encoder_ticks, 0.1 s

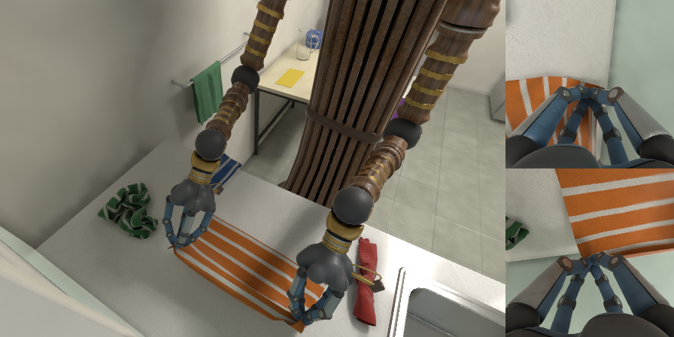R joints 39 20 -64 93 3 -62 -15, 800 -111 1033, 66 9 -74, 50 68 53, 2, tips 0 -7 178, 14 -1 180, 0 14 180, -14 -1 181. L joints 13 3 -15 102 -6 -64 -125, 747 260 1027, 66 9 -74, 42 77 47, 1, tips 0 10 179, 11 1 179, 0 -11 179, -13 -4 178. Torso joints 637. Camera 936 250 1701, -53 -40 -75, -61 79 0
2488,2279,1316,3107,2086,1344,1881,2,0,-7,178,14,-1,180,0,14,180,-14,-1,181,2196,2086,1883,3210,1977,1322,630,1,0,10,179,11,1,179,0,-11,179,-13,-4,178,637

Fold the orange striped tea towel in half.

2474,2297,1324,3102,2097,1337,1889,0,0,-4,176,5,0,175,0,5,175,-3,0,175,2195,2101,1883,3207,1981,1311,630,0,0,-6,169,-11,0,164,0,12,164,8,0,165,637
